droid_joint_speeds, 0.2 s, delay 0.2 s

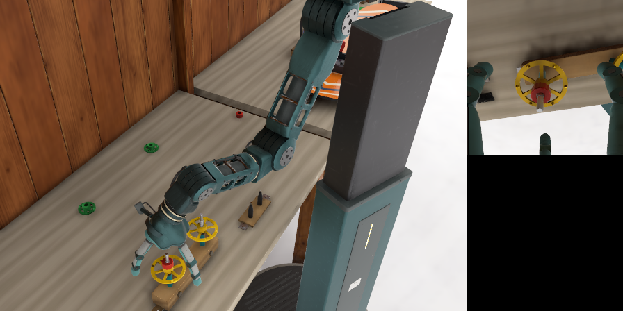R joints -102 25 85 -17 -73 -154, 11 491 933, 0 0 -100, -25 -97 0, 148, tips 0 -84 152, 73 42 153, -73 42 153. Torso joints 771. Base. Camera -664 793 1855, 63 -45 -63, -57 -82 1

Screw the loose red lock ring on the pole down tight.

[0.00, 0.03, -0.05, 0.02, 0.02, -0.04, 0.00, 0.000, 0.000, 0.000, 0.000, 0.000, 0.000, 0.000, 0.000, 0.000, 0.000, 0.000, 0.000, 0.00]
